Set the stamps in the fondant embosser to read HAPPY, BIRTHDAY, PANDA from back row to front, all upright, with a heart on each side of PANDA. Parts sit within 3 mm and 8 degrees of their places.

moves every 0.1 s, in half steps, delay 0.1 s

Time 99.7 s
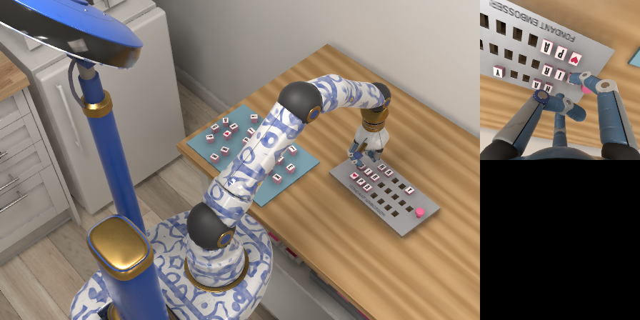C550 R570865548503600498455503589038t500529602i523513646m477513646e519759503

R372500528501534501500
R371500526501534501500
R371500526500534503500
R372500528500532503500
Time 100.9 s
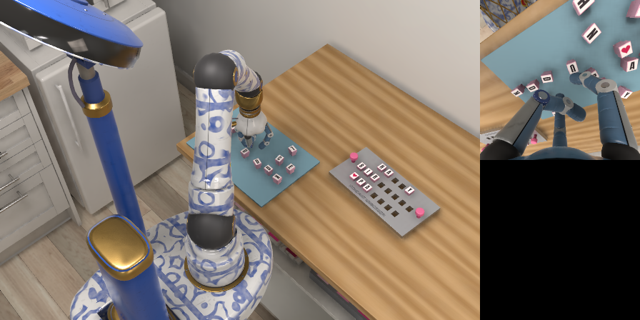C550 R487865565501600500528500596038t500529602i523513646m477513646e474743510

R405512520501524501500
R437512513501516501500
R467510508501508501500
R487504503501504501500
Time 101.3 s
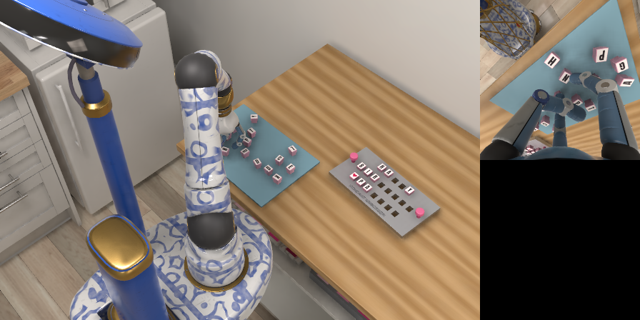C550 R470867569501600500543500590038t500529602i523513646m477513646e464745513

hold
hold
R501500499
hold
R500504500
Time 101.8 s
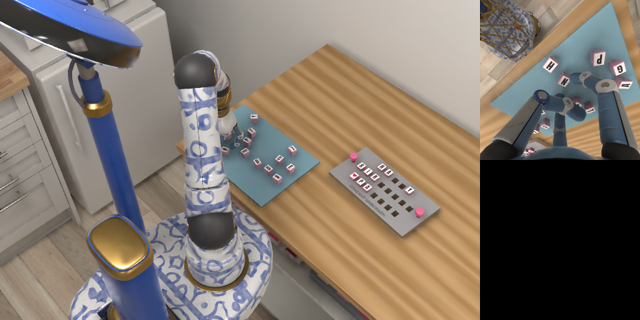C550 R469868569500600500544499590038t500529602i523513646m477513646e463745513

R500508500
R500510500
R501510499
R501510499
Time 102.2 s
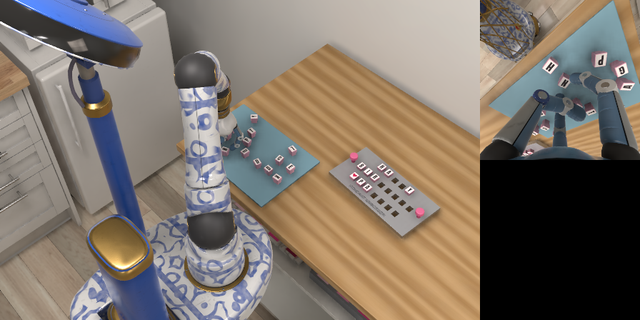C550 R469869569500600501544499590038t500529602i523513646m477513646e463746514

R500512500
R500512500
R500508500
R500504500
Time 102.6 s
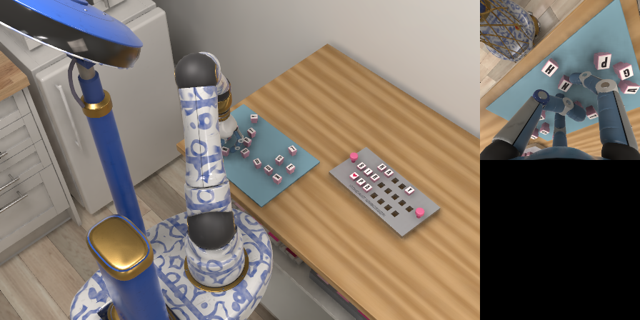C550 R469872569500600500544500590038t500529602i523513646m477513646e463747515

hold
hold
hold
Ri495497501m505498501
hold
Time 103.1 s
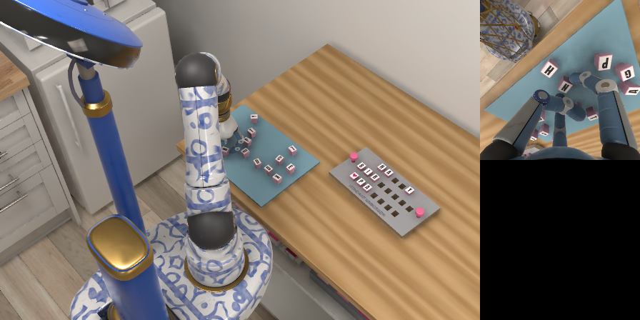C550 R469872569500600501544499590038t500529602i523513646m477513646e463747516

Rm505497501
Ri495497501m505497501
Ri495497501m505497501
hold
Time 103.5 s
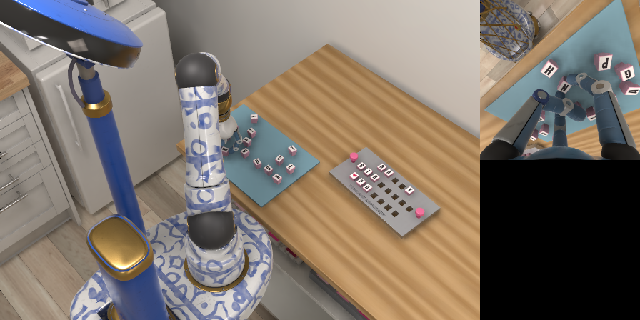C550 R469872569500600501544499590031t500529602i518510648m482511648e463747515

Ri495498500m505498500
Ri494499500m505499500
Ri493500500m506499500
Ri492500499m508499499
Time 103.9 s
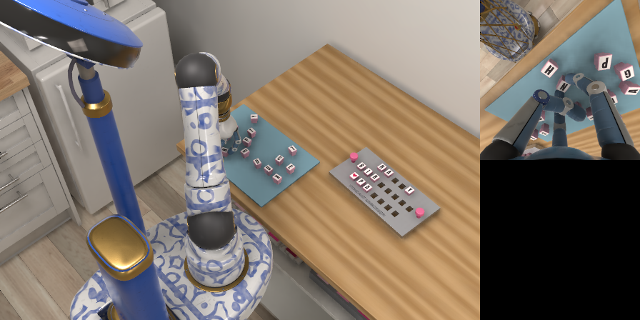C550 R469872569500600501544499590029t500529602i517508650m483509650e463747515

hold
hold
R500472500
R501446499
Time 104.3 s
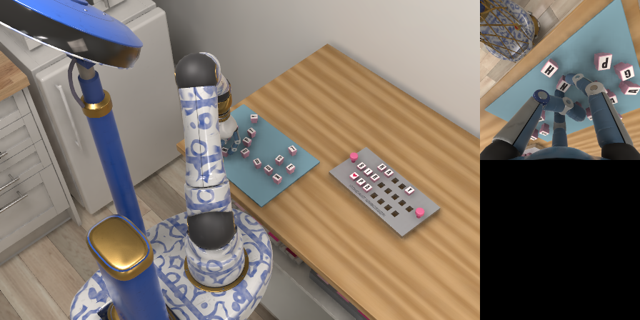C550 R469872569500600500544500590028t500529602i517509651m483509651e463747515

R507448496500498500500
R519468491499494501500
R545482484497488500500
R571488472499480499500
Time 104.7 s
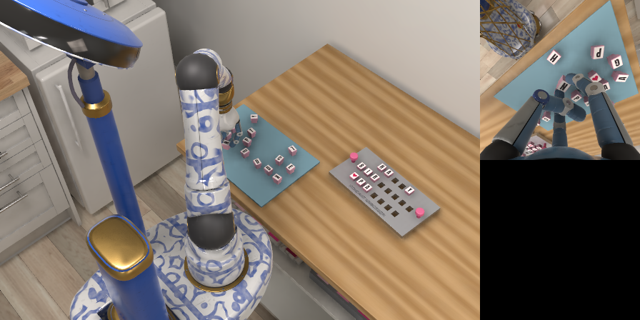C550 R472862568500600500541500591029t500529602i517509651m483509651e464743510

R595494459500472500500
R608498456499468501500
R615500455497466500500
R615500455499466499500
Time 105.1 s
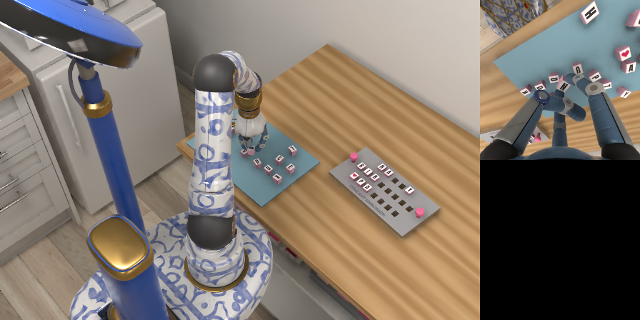C550 R492861559500600500521500598029t500529602i517509651m483509651e474740505

R616500453499466499500
R613500453499468499500e546504486
R615500455499466499500
R613498456499466499500
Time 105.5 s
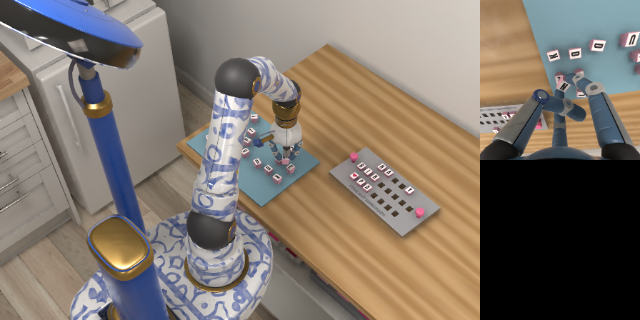C550 R517861549500600499496501600029t500529602i517509651m483509651e486740502

R616498453499466499500
R613500453499466499500
R612500454499466499500
R613500453499466499500
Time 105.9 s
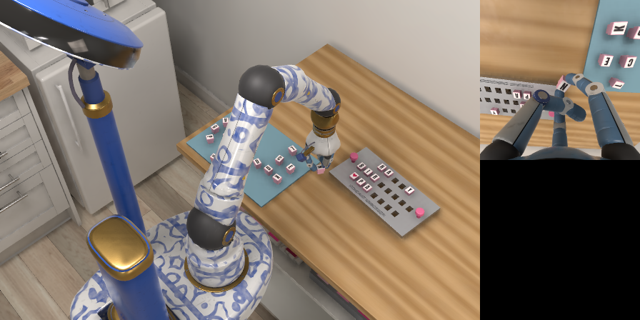C550 R542861540501600499471502596029t500529602i517509651m483509651e498742498

R613502453499468499500
R612506454499468499500
R602512461499470499500
R584518466499476499500
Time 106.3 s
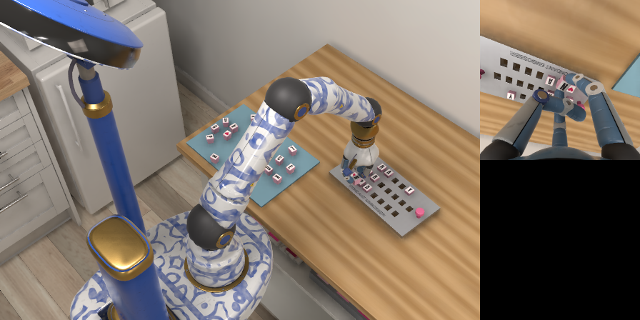C550 R566862530501600498448503586029t500529602i517509651m483509651e512748494

R555520478499484499500
R528516489500492497500
R510508496500496497500
hold
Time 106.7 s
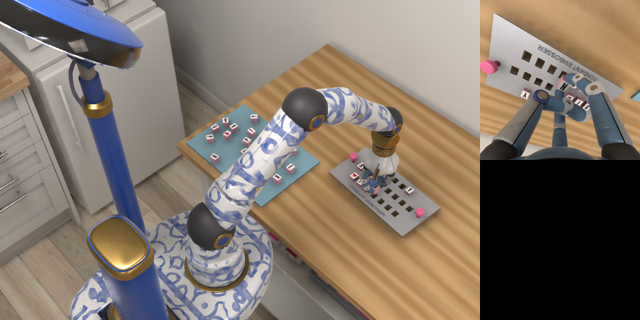C550 R577866526502600497440503580029t500529602i517509651m483509651e520754492

hold
hold
R499500501
R499504501503496497500
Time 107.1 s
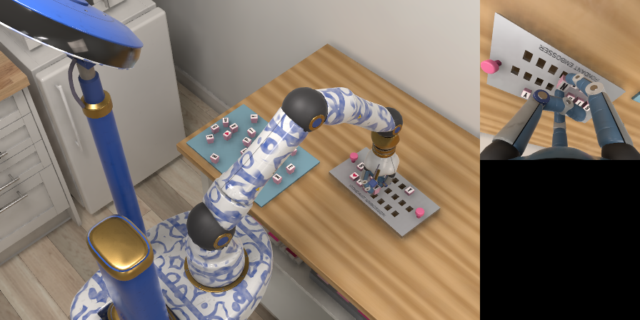C550 R577866526502600497439504580028t500529602i517509651m483509651e521754492

R497508500506494498500
R499510499506494498500
R500512500
R500512500
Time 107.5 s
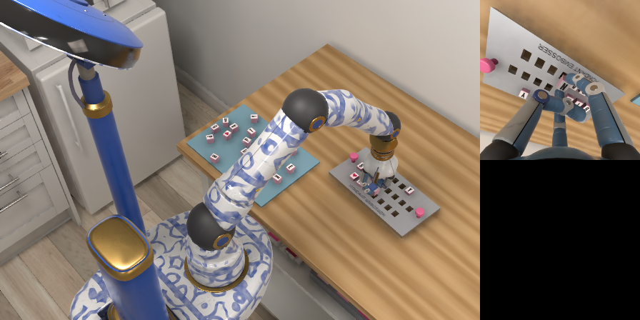C550 R577868526504600500437502577029t500529602i517509651m483509651e521753491

R500510500
R500506500
R500504500
R500504500
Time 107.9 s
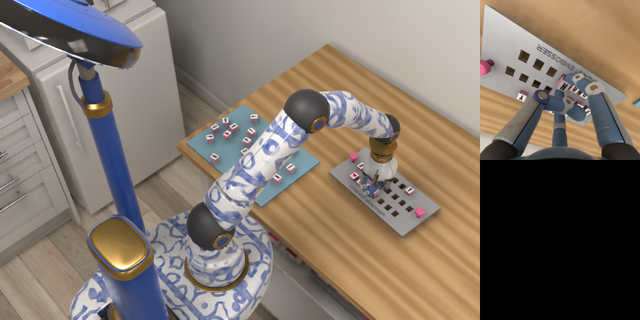C550 R577870526504600500437502577029t500529602i517509651m483509651e522754491

R500506500
R500510500
R500510500
R500506500
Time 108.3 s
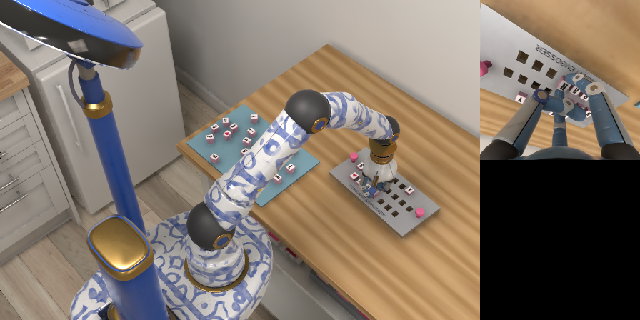C550 R577872526504600501437502577029t500529602i517509651m483509651e522755492

hold
hold
Ri497500499m503500499
Ri504502500m497502500
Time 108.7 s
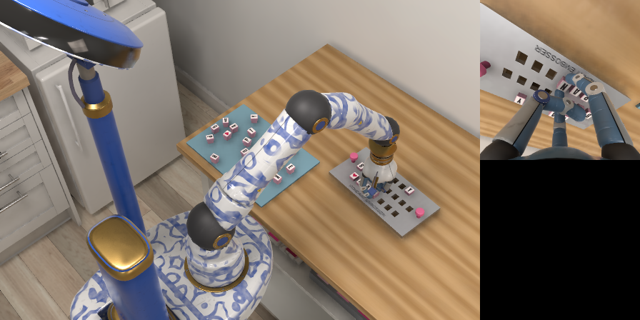C550 R577872526504600500437502577029t500529602i517509651m483509651e522756492

Ri505503499m495503499
hold
Ri502502499m498502499
Ri501501498m499501498
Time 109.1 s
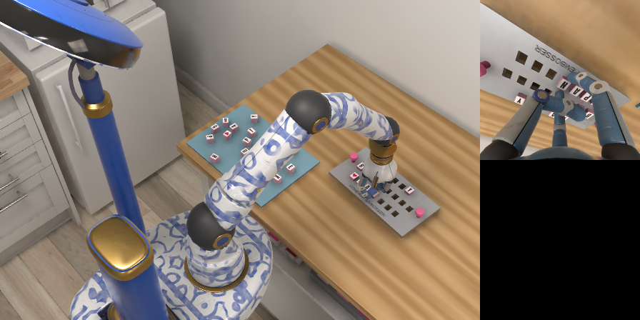C550 R577872526504600500437502577035t500529602i521512650m479511650e522756492

Rm499501498
Ri501501498
Ri500500498m500501498
hold
hold
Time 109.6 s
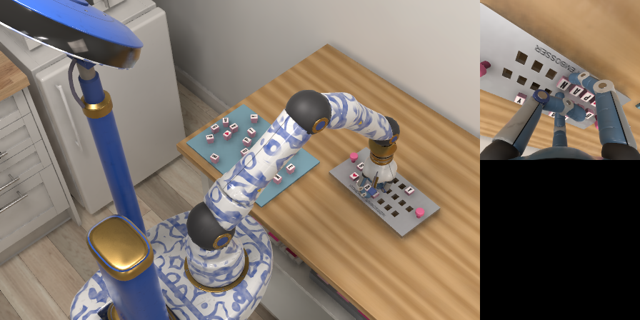C550 R577872526504600501437502577035t500529602i521512647m479512647e522756492

hold
hold
R500480500
R499462501
R491466502500496500500
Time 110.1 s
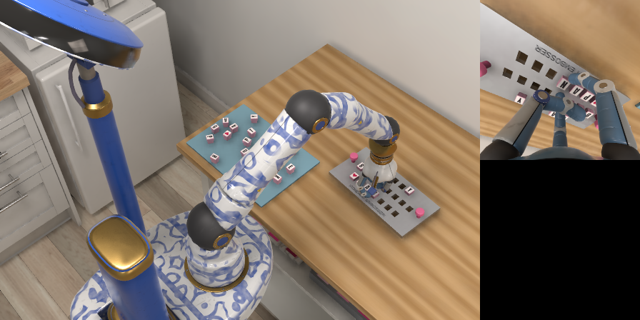C550 R577871526504600500437502577035t500529602i521512647m479512647e522755492

R483480507500492500500
R458490519499480501500
R432492528499466501500
R410496537499456501500
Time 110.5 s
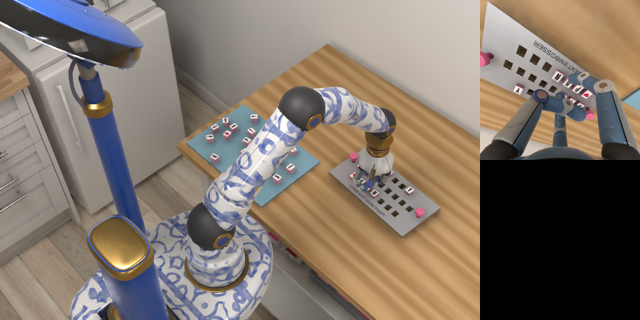C550 R572866528504600501431502572035t500529602i521512647m479512647e518751491

R394498543497450503500
R391500546497448503500
R389500547499446501500e456480517
R391500546499448501500
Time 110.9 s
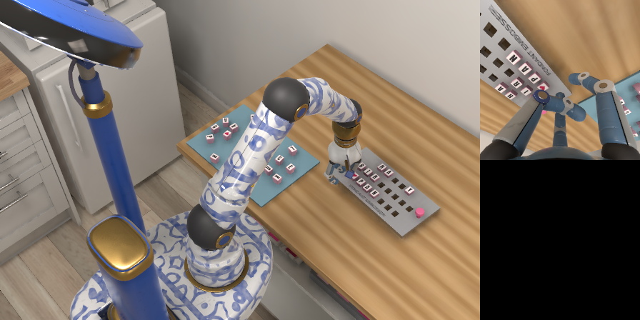C550 R551865537503600500410503543035t500529602i521512647m479512647e510745492

R389498547498448504500
R391500546498448504500
R391500546500446503500
R391502546500446503500
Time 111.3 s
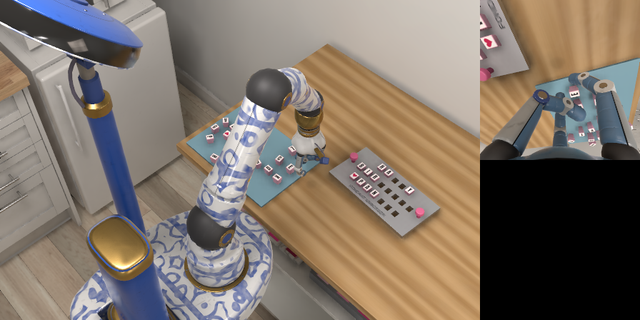C550 R527865547502600500400502505035t500529602i521512647m479512647e501742496

R391504546500448503500
R403508541499454501500
R419510535499462501500
R448510522500474503500
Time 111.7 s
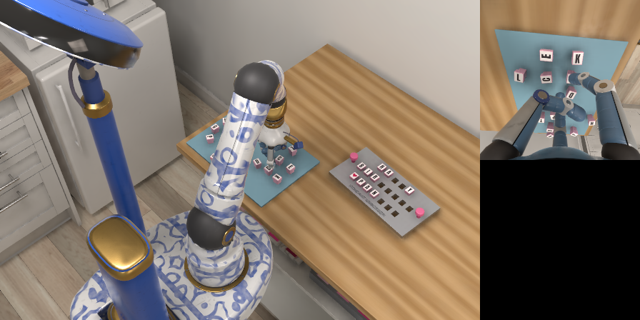C550 R504866556501600500405501467035t500529602i521512647m479512647e495743501

R472510511500486503500
R490506504501494501500
hold
hold
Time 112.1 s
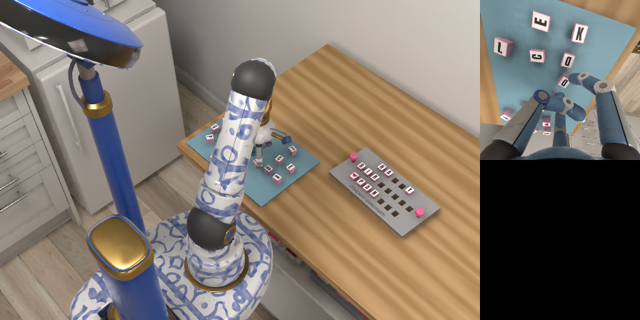C550 R496868559500600500411500455035t500529602i521512647m479512647e494744505

hold
R500500500
R500502500
R499506501500502500500
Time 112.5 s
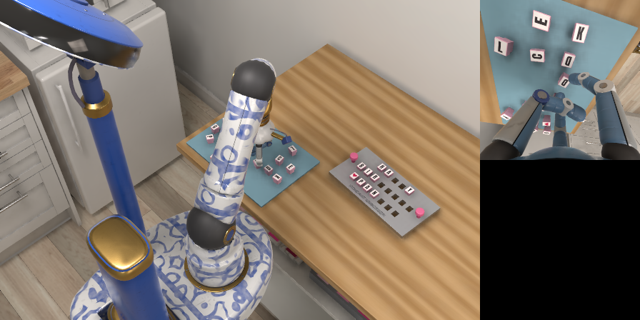C550 R496868559500600500411500455035t500529602i521512647m479512647e494744505

R499508501
R499510501
R500510500
R500510500
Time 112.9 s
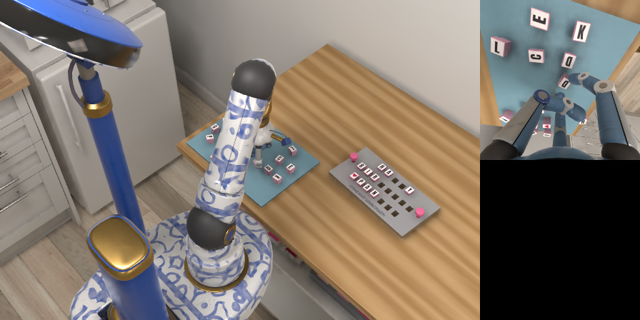C550 R496870560500600500410500456035t500529602i521512647m479512647e494745506

R500512500
R500512500
hold
hold
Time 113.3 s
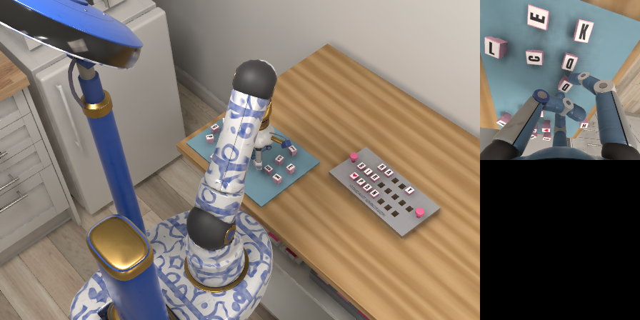C550 R496872560500600500410500456035t500529602i521512647m479512647e495747507

hold
Ri494497500m505497500
Ri495497501m504497501
Rm504497501
Ri495497501m505497501
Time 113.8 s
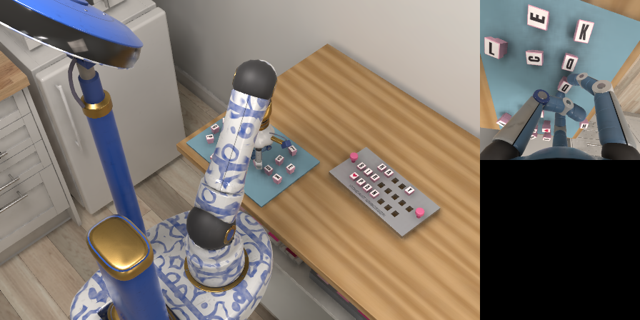C550 R496872560500600500410500456031t500529602i518511647m481511647e495747507

hold
Ri495498500m505498500
Ri494499500m506499500
Ri493500500m507500500
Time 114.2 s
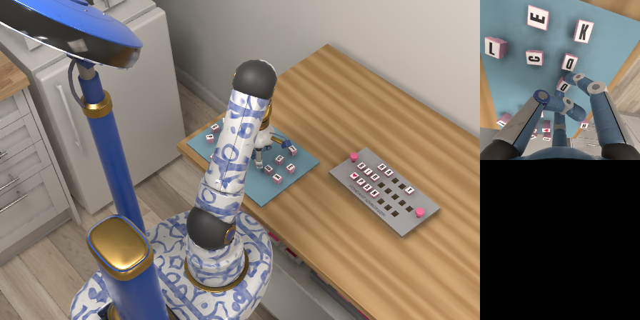C550 R496872560500600500410500456029t500529602i517508650m483509649e495747507

Ri492500499m507501500
Rm509501499
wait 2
R499474499
R500448497
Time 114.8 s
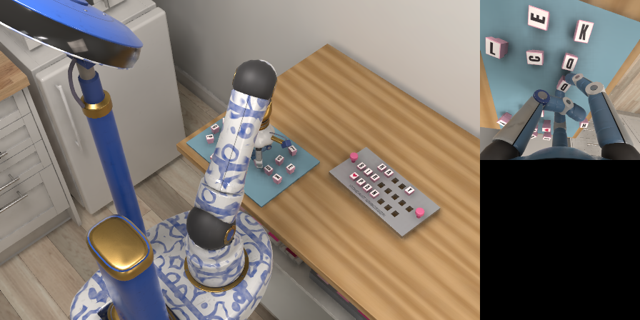C550 R496872560500600500410500456029t500529602i517509651m483510651e495746507

R506450495500504500500
R519468491500510500500
R547482480499520501500
R573488465497534500500
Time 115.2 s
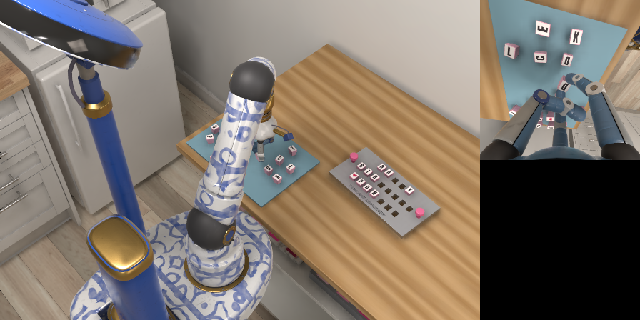C550 R499862558500600500408500461029t500529602i517509651m483511652e493742501

R596492455499546499500
R609496449499552499500e520496477
R617500445499554499500
R617500445499554499500
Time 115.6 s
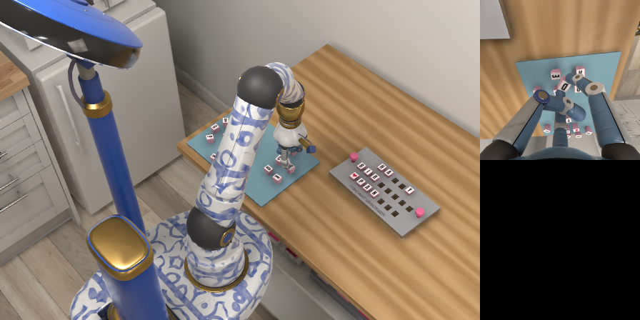C550 R520861548500600499400500494029t500529602i517509651m483511652e498741495

R615500446500554497500
R617500445499554496500
R618498446499554496500
R618500446500556497500
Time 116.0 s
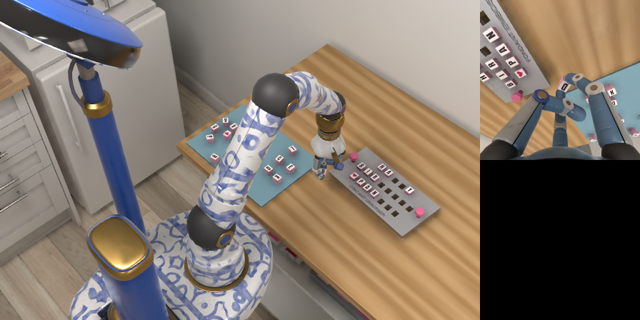C550 R545861537501600498406502534029t500529602i517509651m483511652e505742492

R615502446500556497500
R612506446499554496500
R602512452499548496500
R587518460500540497500
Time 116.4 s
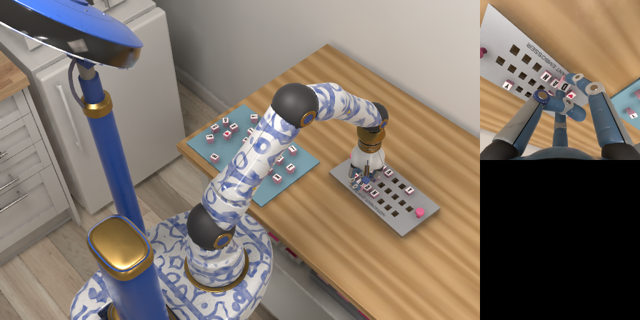C550 R570862525502600497427503569029t500529602i517509651m483511652e515748490

R557520474500526497500
R531516486500514497500
R509508495
hold
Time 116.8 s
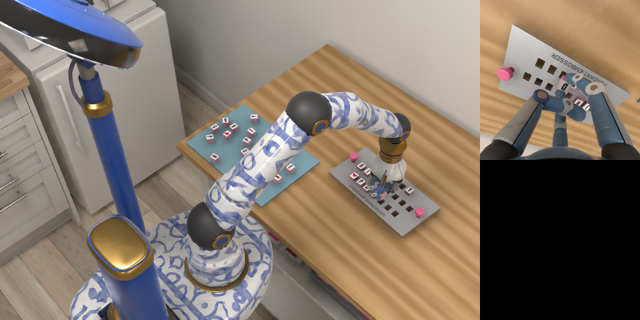C550 R581866520502600497440503580029t500529602i517509651m483511652e522754489

hold
hold
hold
R500502500500504500500
R500506500500510497500
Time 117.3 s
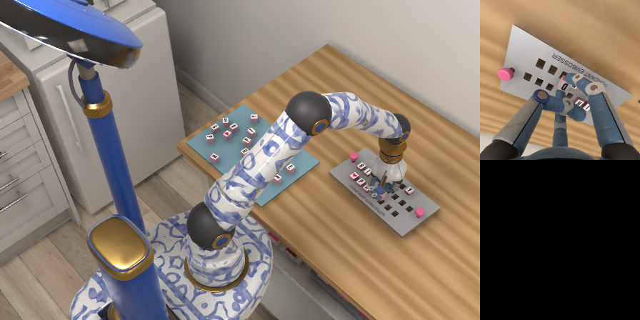C550 R581866520502600497441504580029t500529602i517509651m483511652e522754489

R500510500502510496500
R499512499
R499512499
R500510500
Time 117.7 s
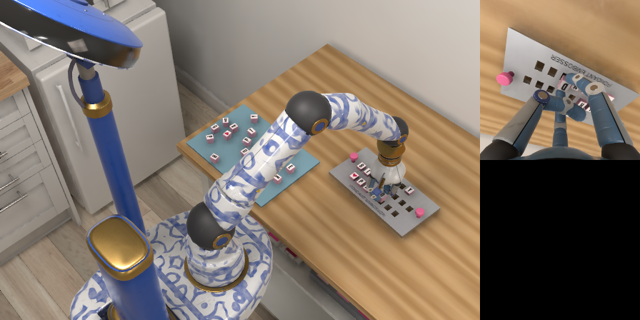C550 R581868520504600498445504583029t500529602i517509651m483511652e522754490

R501506501
R500506500
R500506500
R500506500
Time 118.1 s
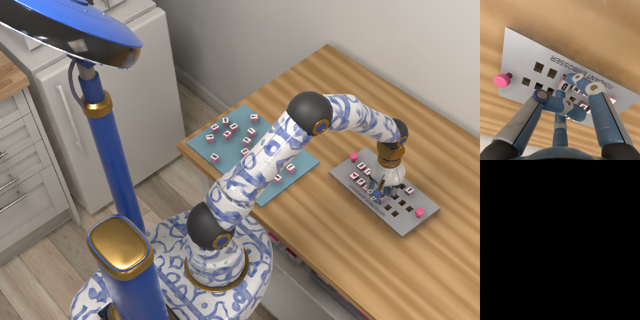C550 R581870520504600498445504583029t500529602i517509651m483511652e523755490

R500508500
R500510500
R500508500
hold
